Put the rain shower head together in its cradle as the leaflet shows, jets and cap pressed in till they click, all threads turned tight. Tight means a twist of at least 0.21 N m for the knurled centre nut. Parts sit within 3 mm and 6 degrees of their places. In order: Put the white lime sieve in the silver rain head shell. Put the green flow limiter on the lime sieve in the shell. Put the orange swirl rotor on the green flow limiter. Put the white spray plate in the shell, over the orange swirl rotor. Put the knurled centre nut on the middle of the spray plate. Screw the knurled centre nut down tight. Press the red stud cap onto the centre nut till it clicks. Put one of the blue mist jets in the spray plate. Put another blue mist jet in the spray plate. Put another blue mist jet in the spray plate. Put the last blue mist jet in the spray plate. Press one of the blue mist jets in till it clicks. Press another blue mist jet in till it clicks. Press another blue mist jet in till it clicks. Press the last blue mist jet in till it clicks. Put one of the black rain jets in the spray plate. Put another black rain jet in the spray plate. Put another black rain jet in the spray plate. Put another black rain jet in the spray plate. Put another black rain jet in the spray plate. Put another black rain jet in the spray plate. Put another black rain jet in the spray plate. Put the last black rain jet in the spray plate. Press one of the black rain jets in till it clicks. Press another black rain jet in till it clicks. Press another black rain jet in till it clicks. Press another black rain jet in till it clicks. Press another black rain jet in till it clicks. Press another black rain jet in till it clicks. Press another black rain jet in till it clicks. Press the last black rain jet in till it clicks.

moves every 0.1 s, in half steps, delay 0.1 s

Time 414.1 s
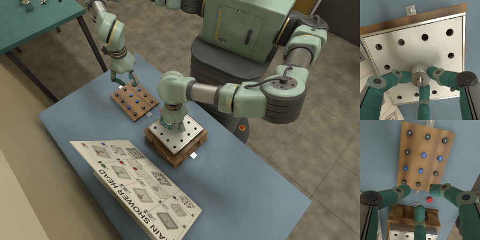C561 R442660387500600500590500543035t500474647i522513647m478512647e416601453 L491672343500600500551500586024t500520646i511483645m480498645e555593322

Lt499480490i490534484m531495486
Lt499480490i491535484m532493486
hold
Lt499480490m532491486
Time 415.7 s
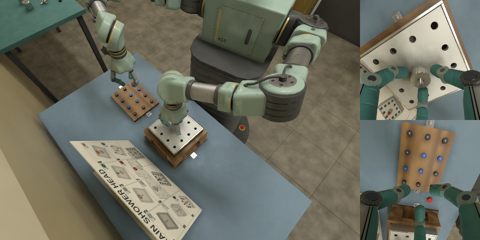C561 R442661387500600500590500543035t500474647i522513647m478512647e416601453 L490672343500600500572500569039t500527646i522484646m474489646e555592322

R518492496498494500500
R540508489500484500500 L502488501
R569544480500468500500 L502472501
R596582472500456500500 L512454497
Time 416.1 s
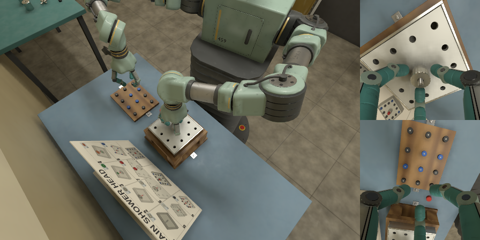C561 R444660387500600500589500546035t500474647i522513647m478512647e416601451 L490671343500600500572500570039t500527646i524486647m476486647e555592322

R612608468500448500500 L529442491500498500500
R614612468500448500500 L563442481500494500500
R606608471500450500500 L601450468500490500500
R587592478500460500500 L636462458500486500500
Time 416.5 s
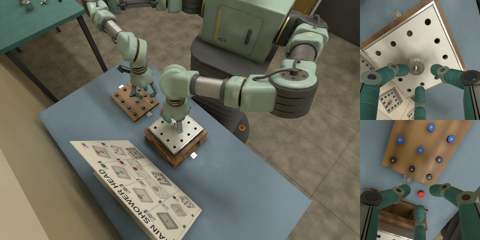C561 R460676381500600500573500568035t500474647i522513647m478512647e417608436 L494663342500600500571500570039t500527646i524486647m476486647e559586321

R564570483498470499500 L653472452500484500500
R539546491498482499500 L659480451502484500500
R520522497 L659484453502484500500
L659488453501484498500
